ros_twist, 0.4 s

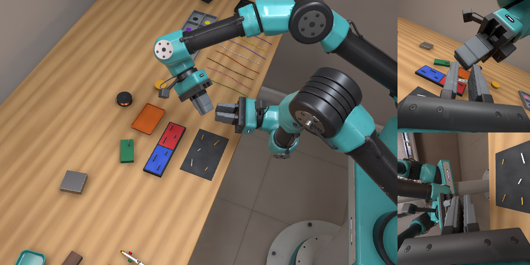R 644 -54 181, -66 54 -52, 61 -2 -79, 6. L 602 -60 170, 98 16 9, 15 -98 15, 20. Camera 565 677 1079, 7 -58 -81, -97 -21 6

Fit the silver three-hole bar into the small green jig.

right_twist: {linear: {x: -0.026, y: -0.119, z: 0.112}, angular: {x: 0.00, y: 0.00, z: 0.00}}
right_gripper: {position: 0.008}
left_twist: {linear: {x: -0.001, y: 0.001, z: -0.019}, angular: {x: 0.02, y: 0.06, z: 0.03}}
left_gripper: {position: 0.016}
